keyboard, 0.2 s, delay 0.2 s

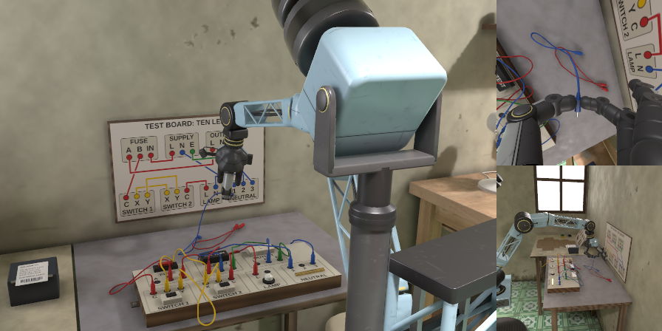R -71 519 1495, -14 97 20, 5 -20 98, 4, tips 0 -16 158, 30 96 176, 0 11 160, -30 95 176. Camera 1519, 0 27 96, 100 0 0

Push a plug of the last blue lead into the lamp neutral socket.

> a5 r43 w1 i4 j3 x4
